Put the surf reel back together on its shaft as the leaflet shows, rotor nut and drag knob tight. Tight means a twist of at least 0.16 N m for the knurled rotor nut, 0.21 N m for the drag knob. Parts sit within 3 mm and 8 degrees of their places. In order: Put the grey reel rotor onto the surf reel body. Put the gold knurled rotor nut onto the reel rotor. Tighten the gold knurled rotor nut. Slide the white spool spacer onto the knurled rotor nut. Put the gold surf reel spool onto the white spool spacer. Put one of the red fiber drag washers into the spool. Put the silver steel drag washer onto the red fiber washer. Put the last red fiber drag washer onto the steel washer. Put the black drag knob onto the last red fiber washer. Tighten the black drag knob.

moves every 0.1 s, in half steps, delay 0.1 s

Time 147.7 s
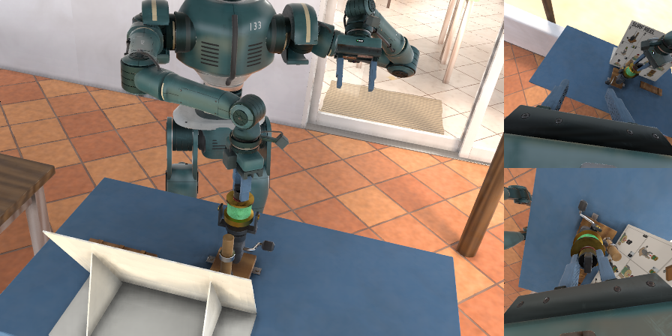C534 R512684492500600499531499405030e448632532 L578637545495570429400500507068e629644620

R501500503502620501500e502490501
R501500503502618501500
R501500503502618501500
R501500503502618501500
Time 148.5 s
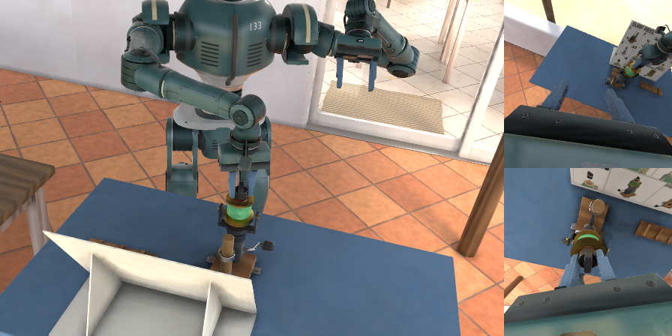C534 R512684492500600499401500488030e448630532 L578637545495570429400500507068e629644620

R501500503502620501500
R501500503502618501500
R501500503501618503500
R501500503501616503500
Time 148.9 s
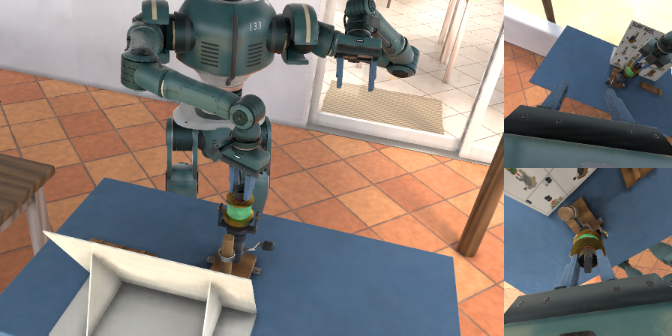C534 R512684492500600499428501569030e448629532 L578637545495570429400500507068e629644620

R501500503502600501500
R501500503502578501500
R501500503502546501500
R501500503502518501500
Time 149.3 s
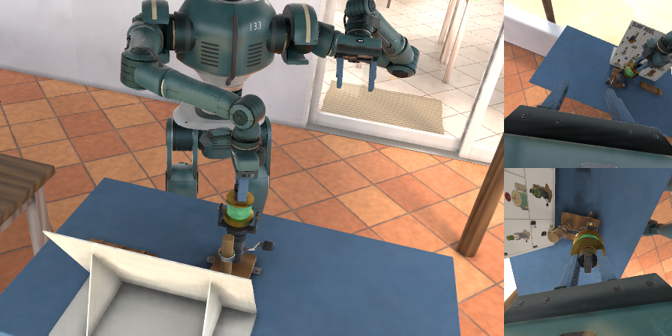C534 R511684492500600499487501599030e448629532 L578637545495570429400500507068e629644620

hold
hold
R501500503502498501511
hold
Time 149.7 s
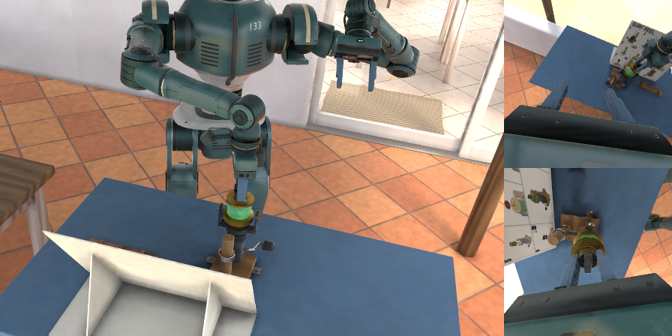C534 R511684492500600499491501600030e448629532 L578637545495570429400500507068e629644620

hold
hold
R498500499500498500500
R500500500500480500500
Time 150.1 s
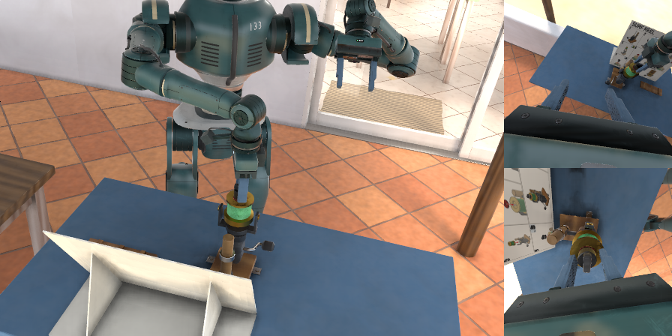C534 R512684492500600500490500599041e448629532 L578637545495570429400500507068e629644620

R501500498500454500500
R500500500500426500500
R500500500500404500500
R500500500501394498500
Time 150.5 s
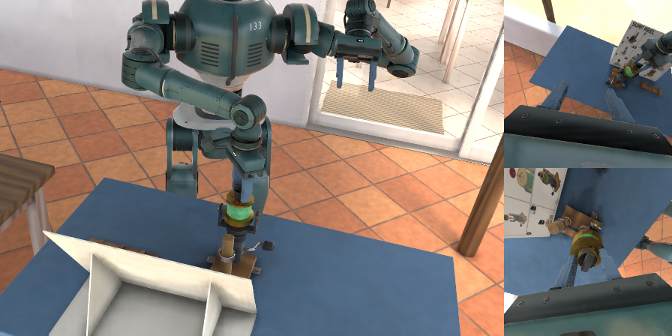C534 R512684492500600500451500587041e448629532 L578637545495570429400500507068e629644620

R500500500501390498500
R498500499500390500500
R500500500500388500500
R502500501501390498500
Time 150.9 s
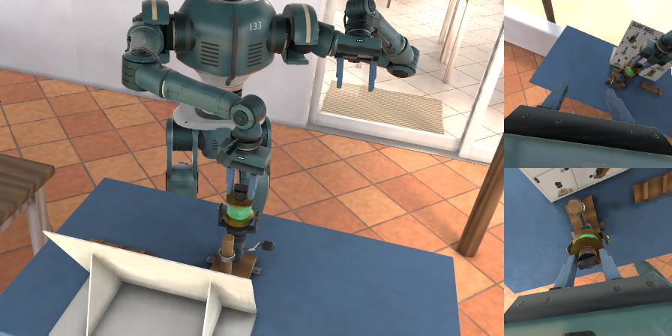C534 R512684492499600500403499524041e448630532 L578637545495570429400500507068e629644620

R500500500501390498500
R498500499499390497500
R500500500499390497500
R500500500500390500500
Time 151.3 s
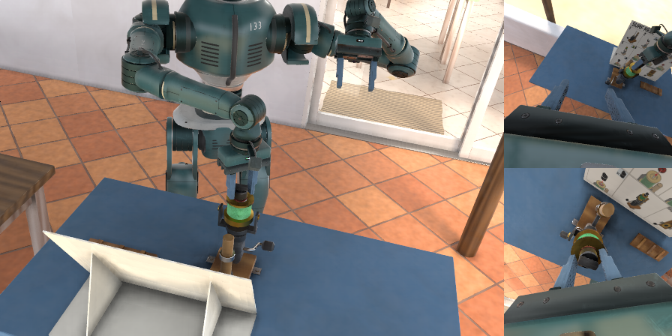C534 R512684492500600500417500445041e448631532 L578637545495570429400500507068e629644620

R500500500500390500500
R500500500501390498500
R500500500501390498500
R500500500501390498500
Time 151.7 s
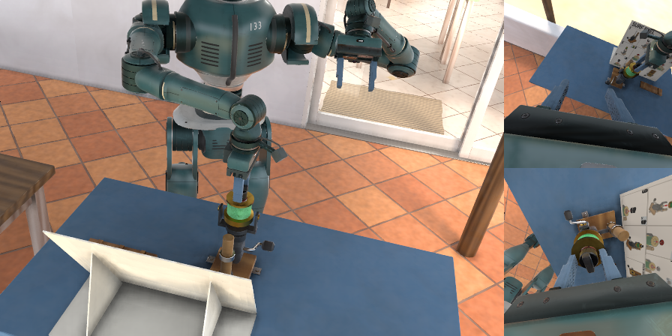C534 R512684492500600500483500401041e448631532 L578637545495570429400500507068e629644620

R502500501501388498500
R500500500500390500500
R500500500498390499500
R500500500501390498500
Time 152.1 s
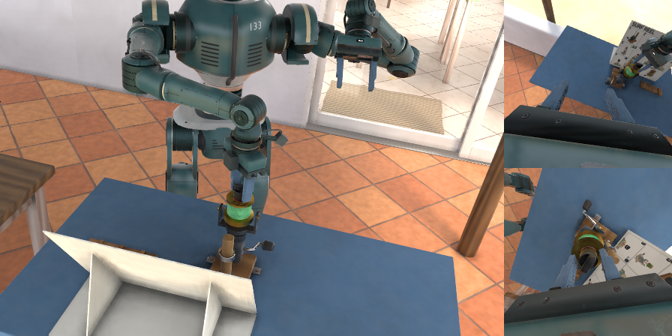C534 R512684492499600500561500421041e448632532 L578637545495570429400500507068e629644620

R500500500501390498500
R500500500501390498500
R500500500500390500500
R500500500500390500500
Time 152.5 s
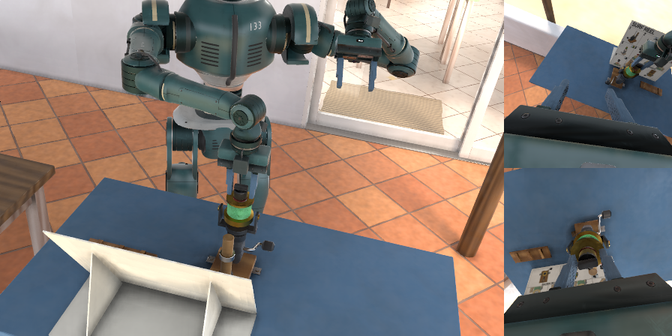C534 R512684492500600500600500491041e448632532 L578637545495570429400500507068e629644620

R500502500500392500500
R500502500501406498500
R500500500501426498500
R500498500500458500500
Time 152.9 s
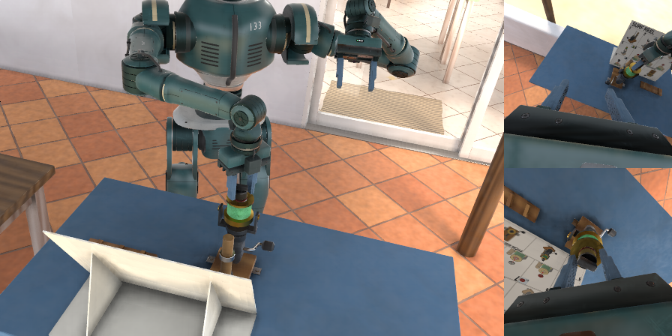C534 R512685492500600500580500560041e448632532 L578637545495570429400500507068e629644620

R500498500500484500500
R500500500
hold
R500500500500500500460
R500500500500500500460
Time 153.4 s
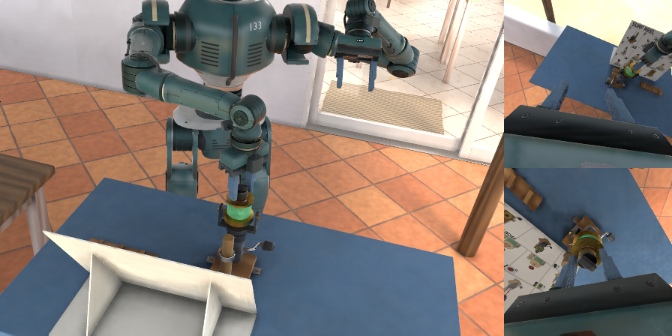C534 R512684492500600500571500570041e448632532 L578637545495570429400500507068e629644620

R500500500500500500460
hold
hold
R500500500500500500460
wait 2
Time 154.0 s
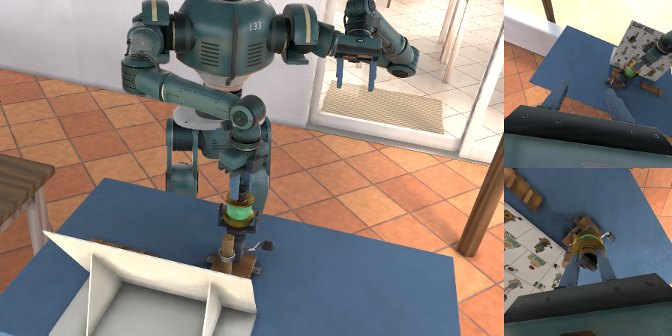C534 R511684492500600500572500570031e448632532 L578637545495570429400500507068e629644620

R502500501500502500500
R502500501500522500500
R502500501500550500500
R502500501500580500500
R502500501499604502500
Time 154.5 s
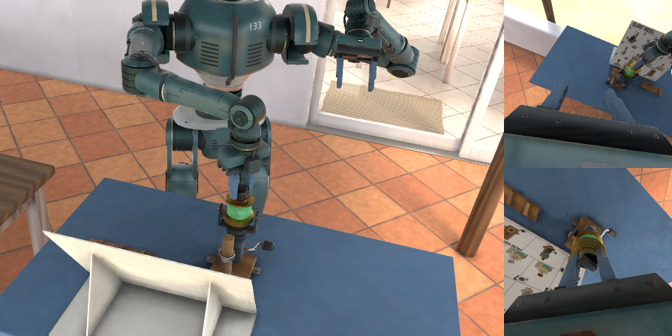C534 R511684492500600500587500550031e448632532 L578637545495570429400500507068e629644620

R502500501499614502500
R502500501499618502500
R502500501501618503500
R502500501501618503500
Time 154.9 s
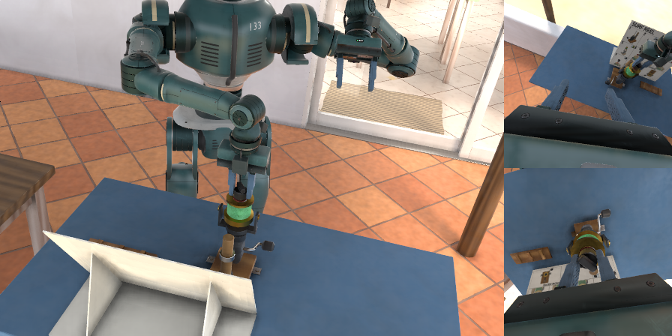C534 R512685492501600500595499468031e448632532 L578637545496570429400500507068e629644620

R502500501501618503500e504488501
R499500502501618503500
R499500502501618503500
R501500503501618503500
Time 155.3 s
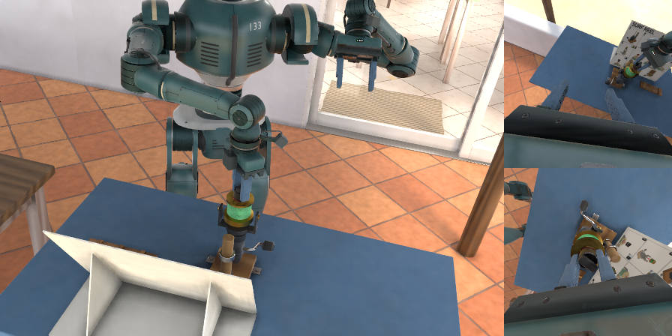C534 R512685492501600499535499406031e448631532 L578637545496570429400500507068e629645620

R501500503501618503500
R501500503502620501500
R501500503502618501500
R501500503502618501500
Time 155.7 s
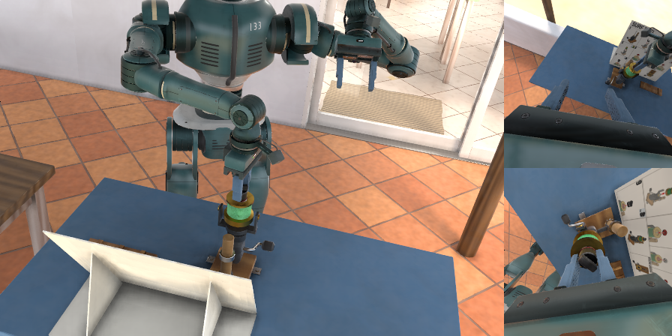C534 R512685492500600499450499413031e448630532 L578637545495570429400500507068e629645620

R501500503502618501500
R501500503502618501500
R501500503502620501500
R501500503502618501500
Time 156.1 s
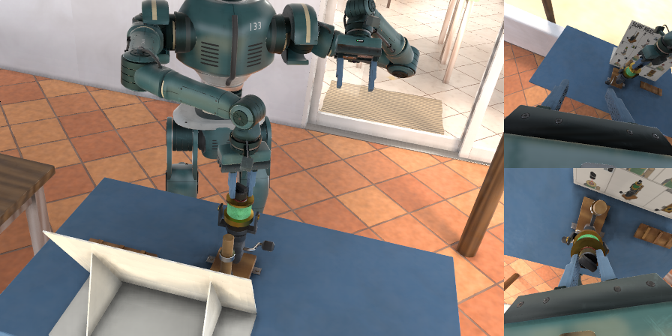C534 R512685492500600499401500483031e448630532 L578637545495570429400500507068e629645620

R501500503502618501500
R501500503502620501500
R501500503502620501500
R501500503502616501500
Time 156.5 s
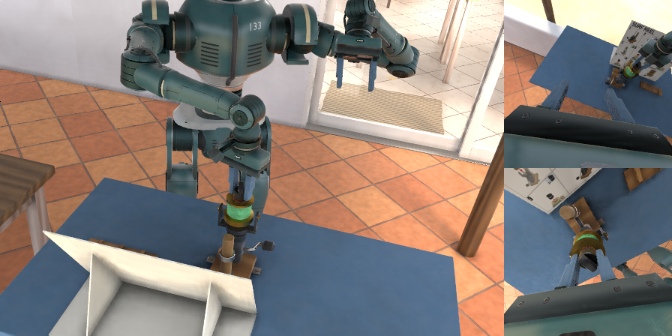C534 R511685492500600499425501566031e448629532 L578637545495570429400500507068e629645620

R501500503502600501500
R501500503502578501500
R501500503504546501500
R501500503502518501500
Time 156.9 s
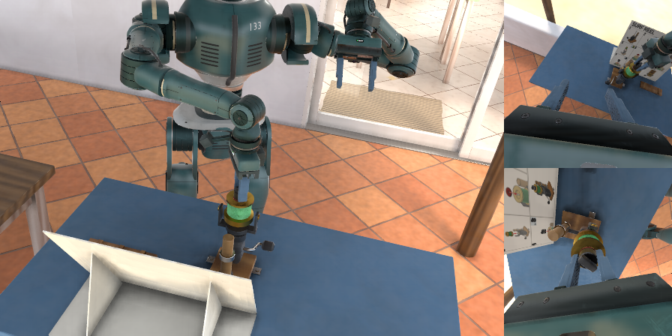C534 R511685492500600499481501598031e448629532 L578637545495570429400500507068e629645620

hold
hold
R501500503502498501511
hold
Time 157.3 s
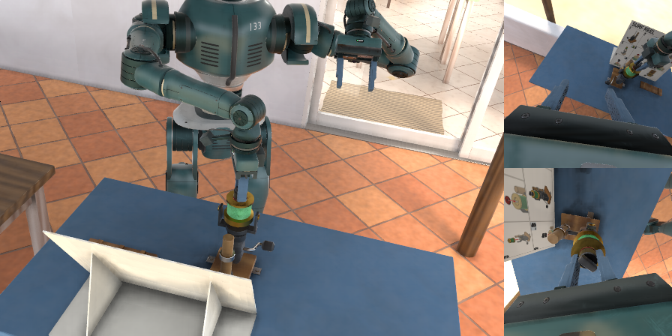C534 R511685492500600499485501599031e448629532 L578637545495570429400500507068e629645620

hold
hold
hold
R500500500500478500500
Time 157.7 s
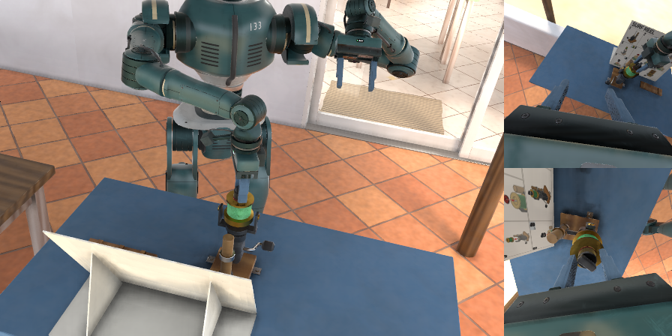C534 R512685492500600500485500599042e448629532 L578637545495570429400500507068e629645620

R500500500501450498500
R500500500501420498500
R501500498500398500500
R501500498500386500500
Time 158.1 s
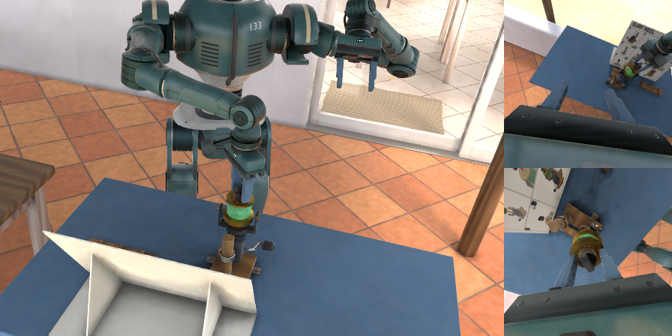C534 R512685492500600500444500583042e448629532 L578637545495570429400500507068e629645620

R500500500501382498500
R500500500501382498500
R500500500499382497500
R500500500499382497500
